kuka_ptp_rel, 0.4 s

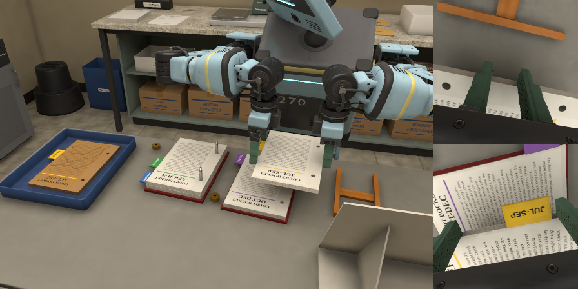R joints 134 27 -85 103 102 -99 -12, 476 -92 113, 0 -4 -100, -100 0 0, 109. L joints 132 26 -82 103 100 -101 -11, 473 87 112, -1 3 -100, 100 0 -1, 29. Torso joints 320. Base. Camera 1278 56 632, -80 -27 -53, -31 95 -1

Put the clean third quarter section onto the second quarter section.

R: PTP_REL {A1 -0.70, A2 13.02, A3 0.78, A4 3.99, A5 -0.67, A6 -1.99, A7 -8.92}
R: GRIP(108.8)
L: PTP_REL {A1 0.76, A2 -14.55, A3 -1.09, A4 -12.60, A5 -1.07, A6 1.02, A7 1.79}
L: GRIP(29.2)
